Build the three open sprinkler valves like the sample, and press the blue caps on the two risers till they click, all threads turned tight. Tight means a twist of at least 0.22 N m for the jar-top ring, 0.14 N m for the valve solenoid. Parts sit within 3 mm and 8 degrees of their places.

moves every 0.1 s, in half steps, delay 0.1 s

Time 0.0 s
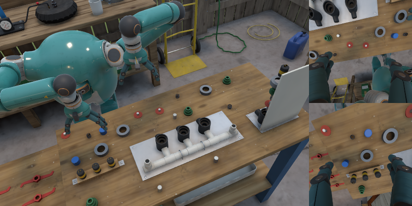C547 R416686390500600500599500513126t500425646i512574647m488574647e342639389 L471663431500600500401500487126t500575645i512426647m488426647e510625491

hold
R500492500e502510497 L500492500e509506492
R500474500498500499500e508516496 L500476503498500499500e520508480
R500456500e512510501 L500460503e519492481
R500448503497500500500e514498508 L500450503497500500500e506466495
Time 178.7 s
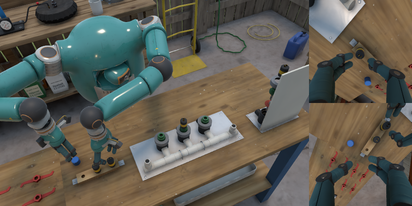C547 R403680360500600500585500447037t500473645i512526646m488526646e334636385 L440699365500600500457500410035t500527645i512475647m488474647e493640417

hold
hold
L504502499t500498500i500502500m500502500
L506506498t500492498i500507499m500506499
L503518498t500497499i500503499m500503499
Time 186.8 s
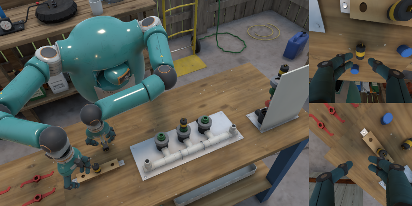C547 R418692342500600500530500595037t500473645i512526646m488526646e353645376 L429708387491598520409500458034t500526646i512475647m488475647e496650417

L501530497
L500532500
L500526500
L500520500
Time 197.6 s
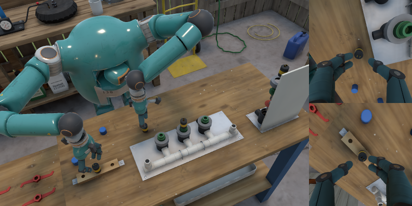C547 R424698359500600500530500595037t500473645i512526646m488526646e352648376 L472701406500600500502500400036t500527645i512474646m488474647e530611441

hold
L501502504t500498500i500501500m500502500
L503506508t500491498i500507498m500507498
L503518505t500497500i500502500m500502500
L501530502t500490497i500508498m500508498e496510491
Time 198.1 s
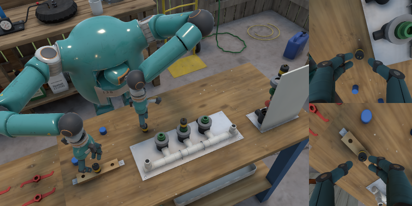C547 R424698359500600500530500595037t500473645i512526646m488526646e352648376 L472702407500600500502500400028t500523644i512477646m488477646e531612441

L500534500t500503501i500498501m500498501e494510487
L500530500
L502524499
L500516500
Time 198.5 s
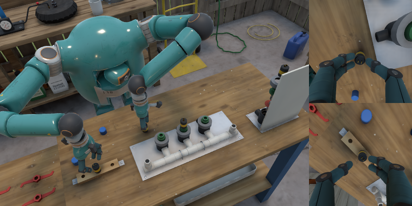C547 R424698359500600500530500595037t500473645i512526646m488526646e352648376 L472708407500600500502500400028t500523645i512478646m488478646e530615439

L500508500
L500502500
hold
hold
R499502506t500502500i500499500m500498500 L500502500t500496500i500505500m500505500
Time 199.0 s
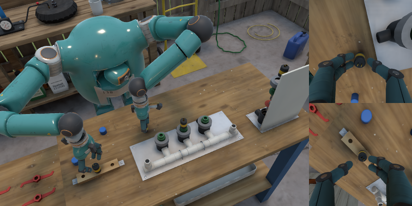C547 R424698359500600500530500595037t500473645i512526646m488526646e352648376 L473710407500600500502500400031t500524645i512477646m488477647e530615438

R497506509t500510497i500493498m500492498
R496518508t500503500i500498500m500497500 Lt500496500m500505500
R498530504t500511497i500491498m500491498 Lt500496500i500505500m500505500
R500534500t500497501i500501501m500502501 Lt500496500i500505500m500505500
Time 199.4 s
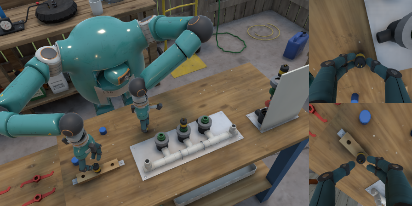C547 R423702360500600500530500595026t500479644i512522646m488521646e351650376 L473710407500600500502500400022t500520645i512481646m488481647e530616438

R502530499 L500496500t500501500m500500499
R500524500t500494502 L500482500i500505500
R500518500499500498500 L500462500500496500500t500493498i500504499m500506498
L507432500500482500500t500479492i500512495m500516495
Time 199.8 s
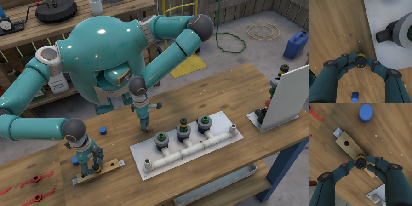C547 R424708360500600500530500596030t500476645i512523646m488523646e351653377 L472706407500600500503500400021t500521646i512486647m488482646e530614440

L517406500502464499500t500469485i500519491m500523491
L538400499502438499500t500467482i500523488m500527488e519446557
L562410499502416499500t500469482i500522489e527450569
L588434498502400499500i500523489m500528488e538468573
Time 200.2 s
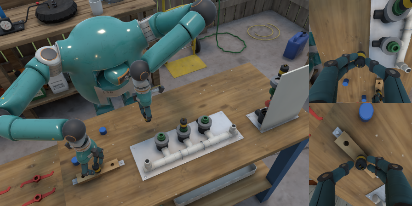C547 R423708360500600500530500595031t500476645i512523646m488523646e351653377 L481686407500600500546500411016t500517645i512486646m488482646e535603452

L610460495502392499500e545486573
L623482496502392499500t500470483e546500571
L628494496502392499500e542508566
L632502495502390499500e539516558
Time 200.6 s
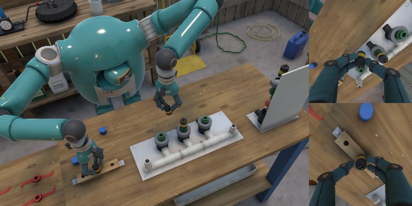C547 R424708360500600500530500595031t500476645i512523646m488523646e351653377 L506681406500600500596500473016t500517644i512486646m488482647e545602467

L629500494502392499500e528510549
R500500500 L614504497502398499500
L594510496502408499500
L565512497501434497500
